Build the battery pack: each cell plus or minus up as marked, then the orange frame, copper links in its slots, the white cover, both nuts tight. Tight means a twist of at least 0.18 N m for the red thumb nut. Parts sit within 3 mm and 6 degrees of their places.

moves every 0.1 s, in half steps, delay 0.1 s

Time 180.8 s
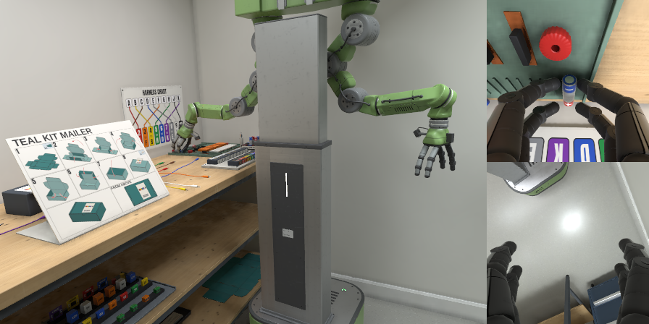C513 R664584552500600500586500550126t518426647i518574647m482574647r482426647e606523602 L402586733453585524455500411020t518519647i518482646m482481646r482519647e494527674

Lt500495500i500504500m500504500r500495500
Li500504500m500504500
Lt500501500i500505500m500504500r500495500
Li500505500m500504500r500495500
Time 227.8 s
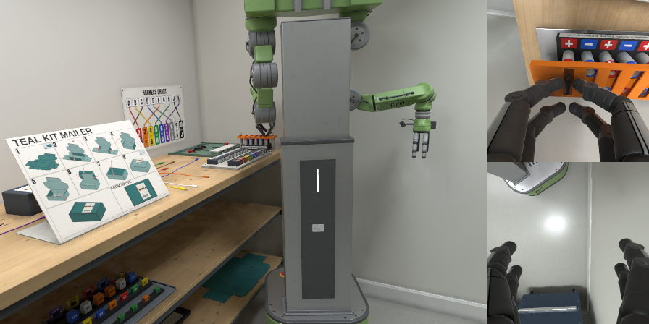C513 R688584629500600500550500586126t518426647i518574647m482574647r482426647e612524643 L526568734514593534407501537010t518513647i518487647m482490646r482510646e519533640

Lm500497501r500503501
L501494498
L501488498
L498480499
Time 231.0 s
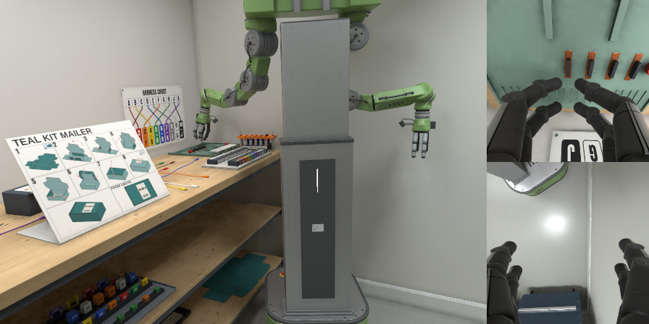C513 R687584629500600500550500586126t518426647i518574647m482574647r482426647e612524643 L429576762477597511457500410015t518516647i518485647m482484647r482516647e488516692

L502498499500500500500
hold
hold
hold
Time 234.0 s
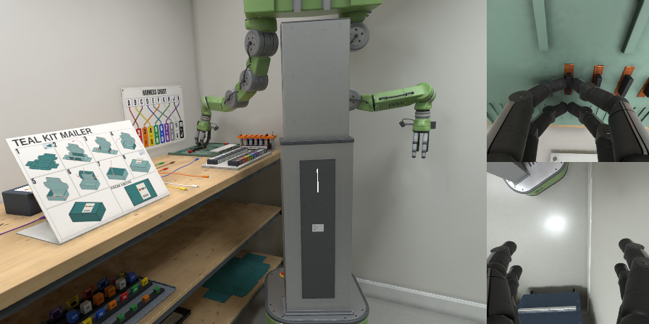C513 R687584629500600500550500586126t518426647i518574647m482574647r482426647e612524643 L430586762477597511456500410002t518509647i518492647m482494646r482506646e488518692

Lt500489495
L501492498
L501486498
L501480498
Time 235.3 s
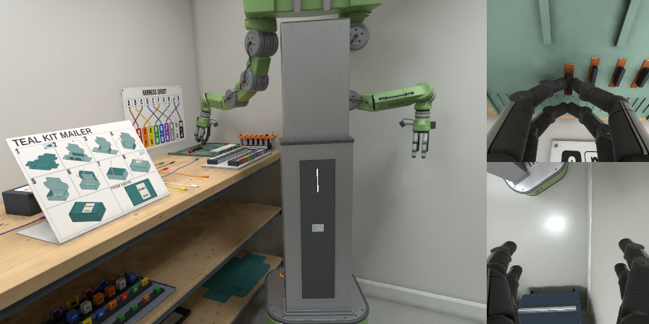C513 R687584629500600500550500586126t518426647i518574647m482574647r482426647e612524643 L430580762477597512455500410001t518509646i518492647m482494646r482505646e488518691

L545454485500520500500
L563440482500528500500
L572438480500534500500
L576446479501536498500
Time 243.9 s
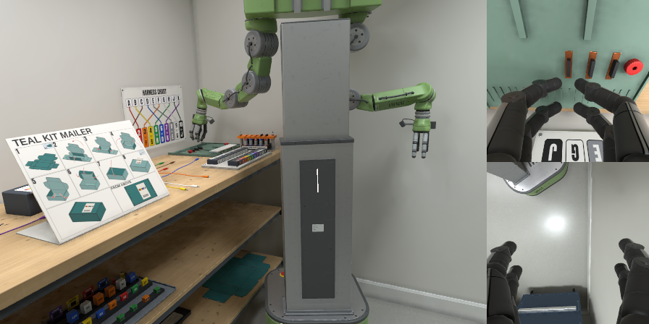C513 R687584629500600500550500586126t518426647i518574647m482574647r482426647e612524643 L426575754477597511455500411015t518516646i518484647m482484647r482516646e488518686

hold
L502498499
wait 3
L501508498
L501518496500498500500
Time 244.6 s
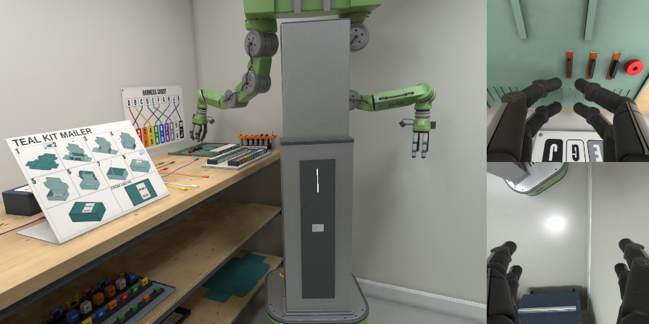C513 R687584629500600500550500586126t518426647i518574647m482574647r482426647e612524643 L426576754477597511455500411015t518516646i518484647m482484647r482516646e488518686

L501528496
L501534498
L501532498
L501524496
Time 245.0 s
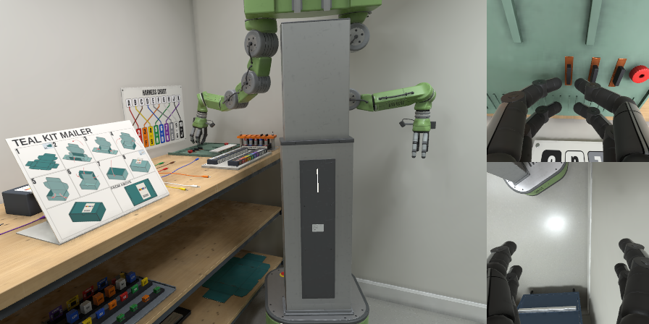C513 R687584629500600500550500586126t518426647i518574647m482574647r482426647e612524643 L426583754477597511456499410015t518516646i518484647m482484647r482516646e488519687

L501516496
L501508498
L502502499
L502500499
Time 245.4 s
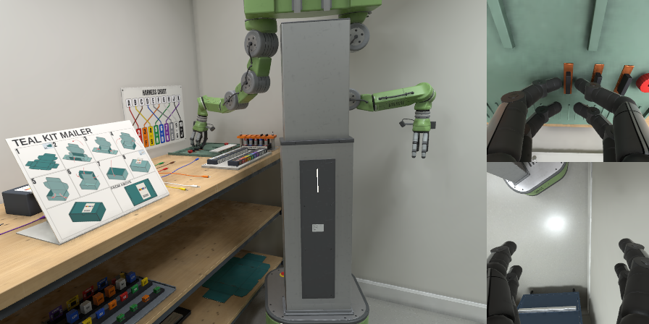C513 R687584629500600500550500586126t518426647i518574647m482574647r482426647e612524643 L426586754477597511456500410015t518516646i518484647m482484647r482516646e488520686

hold
Lt500497500i500503500m500503500r500498500
Lt500495500i500505500m500506500r500496500
Li500505500
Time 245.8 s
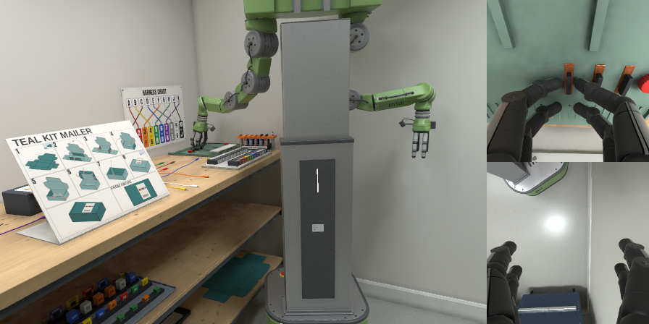C513 R687584629500600500550500586126t518426647i518574647m482574647r482426647e612524643 L426586754477597511456500410011t518513646i518486647m482486647r482515646e488520686

Lt500495500i500505500m500506500r500496500
Lt500495500i500505500m500506500r500496500
Lt500495500i500505500m500506500r500496500
Lt500501500i500501500r500496501
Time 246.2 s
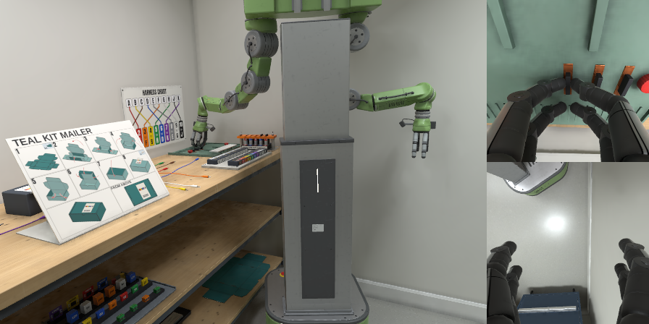C513 R687584629500600500550500586126t518426647i518574647m482574647r482426647e612524643 L426586754477597511456500410003t518509647i518490647m482492647r482511646e488520686

Lr500496500
Lt500501499r500495500
Lt500494498i500508497m500506497r500495497
Lt500490496i500514494m500512494r500490495
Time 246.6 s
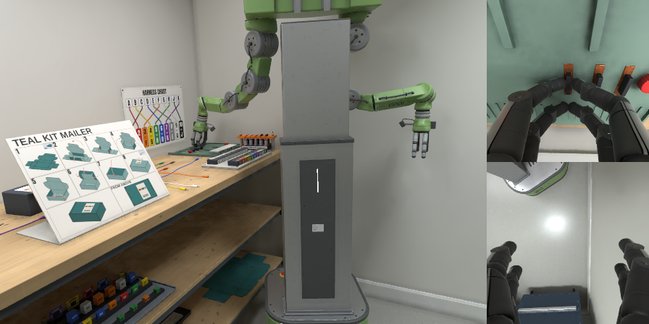C513 R687584629500600500550500586126t518426647i518574647m482574647r482426647e612524643 L426586754477597511456500410003t518510647i518490647m482494647r482507647e488520687

Lt500487495i500518492m500517491r500486492
hold
L501492498
L501488498
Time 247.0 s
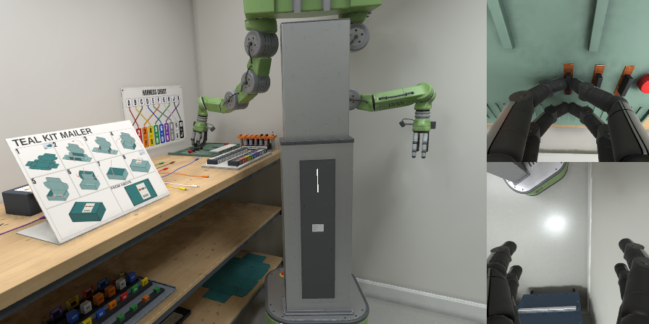C513 R687584629500600500550500586126t518426647i518574647m482574647r482426647e612524643 L426586754477597511456500410001t518508647i518491647m482496646r482507646e488520686

L501480498
L501474498
L501476498
L502484499
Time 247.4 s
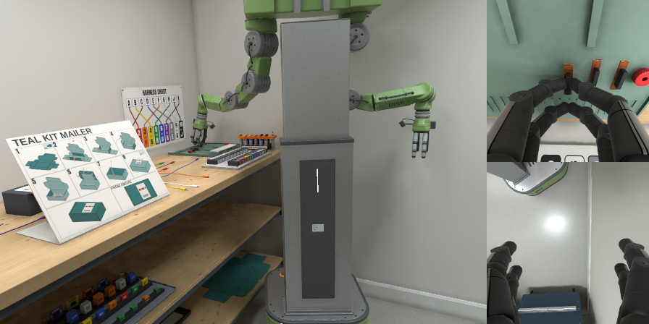C513 R687584629500600500550500586126t518426647i518574647m482574647r482426647e612524643 L426582754477597511456500410001t518508647i518491647m482496646r482507646e488519686

L502490499
hold
hold
L511486497500506500500
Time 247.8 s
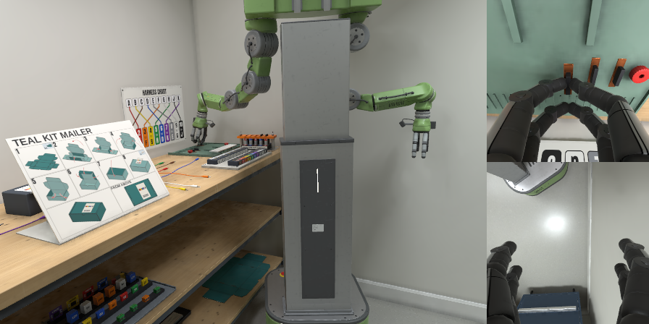C513 R687584629500600500550500586126t518426647i518574647m482574647r482426647e612524643 L426580754477597511456500410001t518508647i518491647m482496646r482507646e488519686

L524472494500512500500
L544452491502522501500
L561438488502530501500
L572438486500534500500
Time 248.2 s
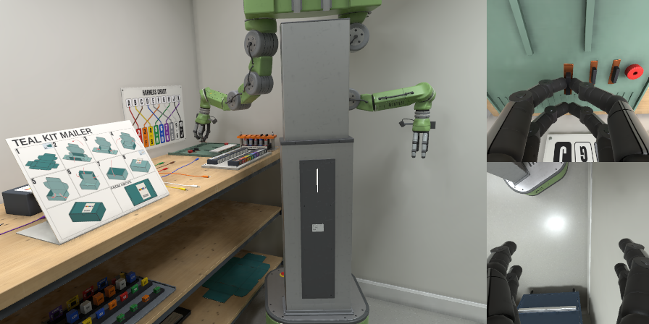C513 R687584629500600500550500586126t518426647i518574647m482574647r482426647e612524643 L433573753478596515445500416001t518508647i518491647m482496646r482507646e491520683

L574446487498536499500
L575456489499538498500
L575466489501538498500
L576474487501538498500
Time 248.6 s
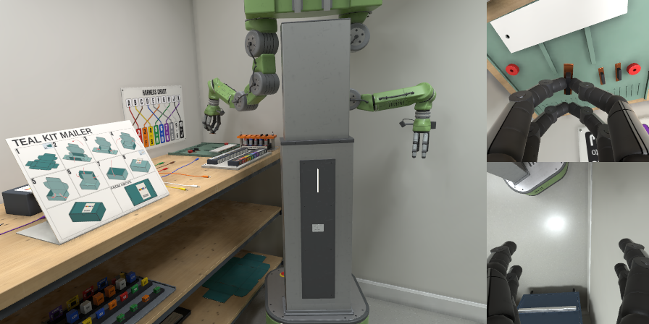C513 R688584629500600500550500586126t518426647i518574647m482574647r482426647e612524643 L449562751483596520425500434001t518508647i518491647m482496646r482507646e499521677

L576480487501538498500
L576482487500538500500
L576484487498538499500
L576486487499538498500
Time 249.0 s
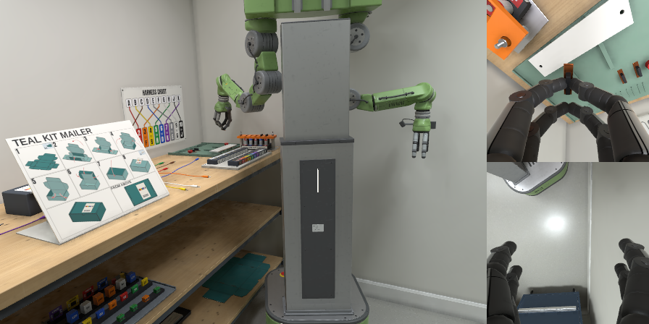C513 R687584629500600500550500586126t518426647i518574647m482574647r482426647e612524643 L465558749488596525409500458001t518508647i518491647m482496646r482507646e506523670

L575488489501540498500
L575488489501540498500
L576490487501538498500
L576494487501538498500
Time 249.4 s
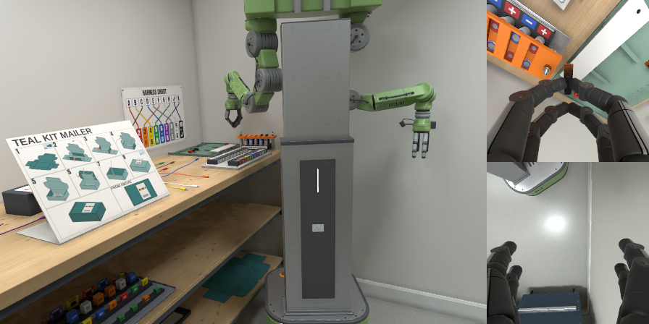C513 R688584629500600500550500586126t518426647i518574647m482574647r482426647e612524643 L482555746496596527401500485001t518508647i518491647m482496646r482507646e511523664

L576500487501538498500
L575508489500538500500
L573518489500538500500
L572530488499536498500
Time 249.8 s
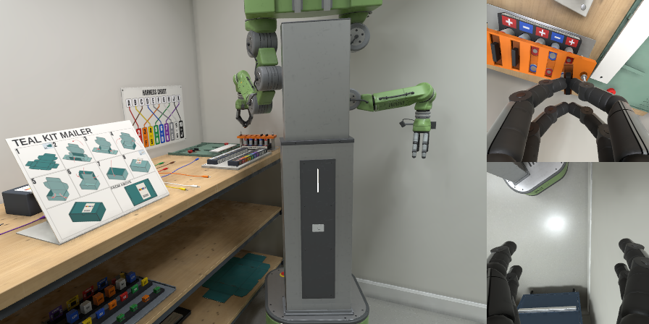C513 R688584629500600500550500586126t518426647i518574647m482574647r482426647e612524643 L499556744503596527401500514001t518508647i518491647m482496646r482507646e515524659

L567540489499534498500
L550534493501526498500
L533524494501518498500
L516512496
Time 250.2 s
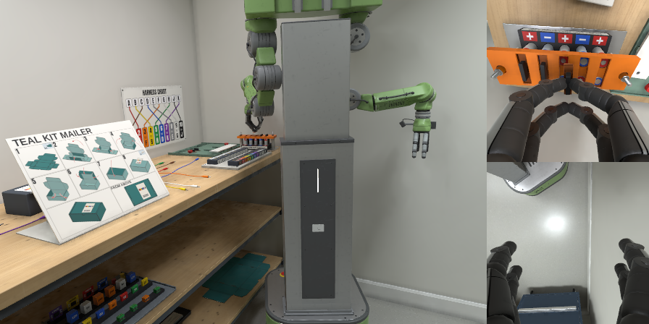C513 R688584629500600500550500586126t518426647i518574647m482574647r482426647e612524643 L511563742510596525406501535001t518508647i518491647m482496646r482507646e517527655

hold
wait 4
L498500499
hold
hold
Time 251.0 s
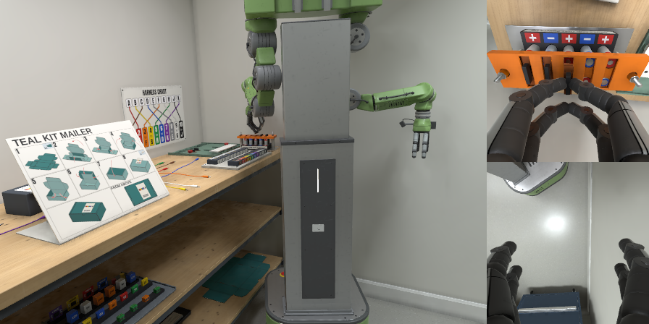C513 R688584629500600500550500586126t518426647i518574647m482574647r482426647e612524643 L513564742511596525407501537001t518508647i518491647m482496646r482507646e518528654

hold
L499500498504500499500
L499504498509500498500
L501510498509500496500
L500510500511500497500
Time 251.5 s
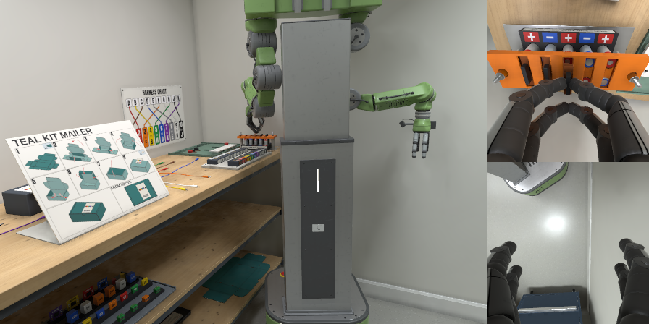C513 R688584629500600500550500586126t518426647i518574647m482574647r482426647e612524643 L512565742512595529407501537001t518508647i518491647m482496646r482507646e518529652

L501510498
L499508498504500499500
L501506498
L500504500
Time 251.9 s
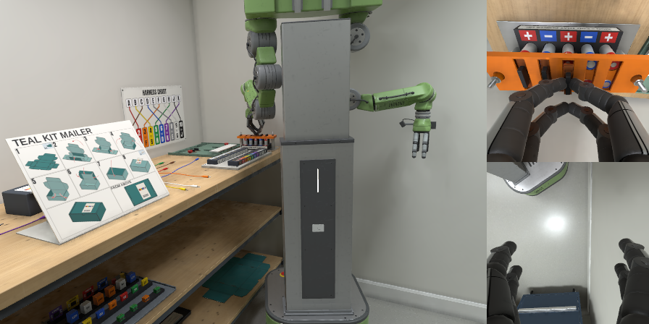C513 R688584629500600500550500586126t518426647i518574647m482574647r482426647e612524643 L513567742513593533407500537001t518508647i518491647m482496646r482507646e518530649

L499502498
L496500493
hold
hold
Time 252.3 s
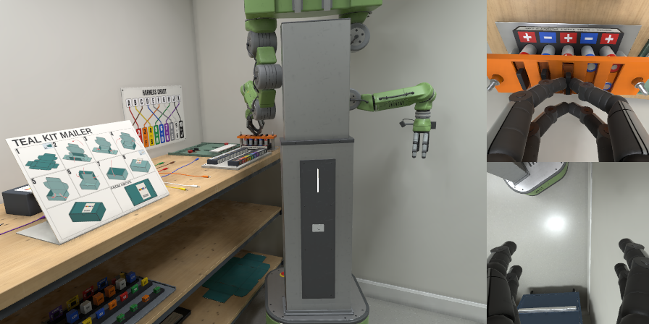C513 R688584629500600500550500586126t518426647i518574647m482574647r482426647e612524643 L512568741514593533407500537001t518508647i518491647m482496646r482507646e519530648

Le500512508
hold
hold
Lt500492496i500513494m500512494r500490495
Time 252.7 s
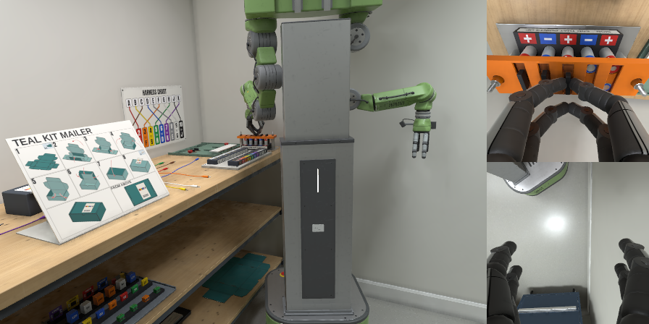C513 R688584629500600500550500586126t518426647i518574647m482574647r482426647e612524643 L512568741514593533407500537001t518508647i518491647m482496646r482507646e519531648

Lt500497499i500504499m500504499r500497499
Lt500501500i500499500m500499500r500501500
Lt500501500i500499500r500501500
Lt500502500i500498500m500498500r500501500
